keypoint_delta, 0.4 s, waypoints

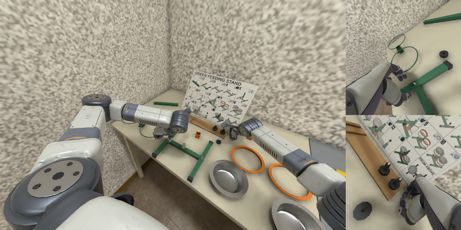R 352 568 477, 0 100 0, 25 0 97, 0, tips 18 35 107, 19 56 108, 7 43 70, -10 41 62, -21 39 56. L -43 508 425, 4 100 5, 82 0 -57, 38, tips 15 -20 124, 24 -73 125, 7 -74 125, -10 -40 66, -22 -39 59. Base. Head 36 39. Camera 1414, 0 63 78, 100 0 0

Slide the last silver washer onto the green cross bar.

R500492500500500498500500498t500501499i500498499m500500500r500500500l500500500 L500500500497500503504500498t500500500i500501500m500500500l500500500 B500500500 E500500
